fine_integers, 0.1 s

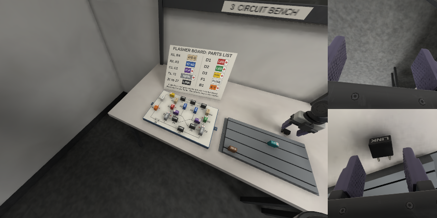R 189 -770 29, 0 -1 -100, -92 -39 0, 55. L 526 452 263, 0 0 -100, 64 -77 0, 94. Base. Head -25 52. Camera 228 -32 555, 56 -26 -79, -42 -91 0
18946,-77009,2900,26173,-17261,13,5490,52581,45197,26335,-29535,-10701,-62,9400,0,0,0,-4354,9055

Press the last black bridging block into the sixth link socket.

18946,-77008,800,26169,-17258,16,4690,52582,45213,26369,-29535,-10701,-61,9400,7,2,-4,-4349,9057
